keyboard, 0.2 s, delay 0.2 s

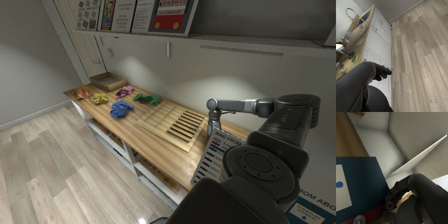R 270 553 408, 0 100 0, -7 0 -100, 16, tips 15 31 124, 24 62 126, 6 62 125, -10 40 66, -22 39 59. L -474 275 -139, 0 100 0, 96 0 -29, 96, tips 15 12 123, 21 -106 124, 4 -106 125, -13 -107 122, -28 -104 102. Base. Head -43 39. Camera 618, 0 62 78, 100 0 0

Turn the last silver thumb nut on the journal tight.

R> d1 e24 x16 thumb 0 2 0 middle -1 -1 0 ring 0 0 -1 little 0 1 -1 L> d1
